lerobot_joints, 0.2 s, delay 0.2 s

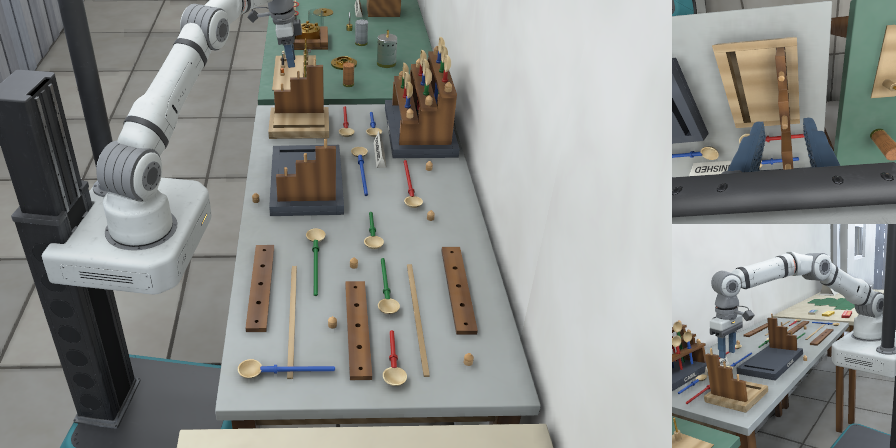R joints -75 55 44 -7 78 66, 274 702 1049, 13 2 -99, -18 98 0, 40. Torso joints 517. Base. Camera 722 -1274 1969, -12 79 -60, 99 16 0
{"j1.pos": -75.2, "j2.pos": 54.9, "j3.pos": 43.5, "j4.pos": -7.2, "j5.pos": 78.4, "j6.pos": 65.8, "grip.pos": 36, "t1.pos": 517.3, "forward.pos": 0.0, "left.pos": 0.0, "turn_left.pos": 0.0}

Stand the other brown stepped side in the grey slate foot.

{"j1.pos": -74.9, "j2.pos": 55.6, "j3.pos": 45.9, "j4.pos": -7.2, "j5.pos": 75.2, "j6.pos": 65.9, "grip.pos": 36, "t1.pos": 517.2, "forward.pos": 0.2, "left.pos": 0.0, "turn_left.pos": 0.0}
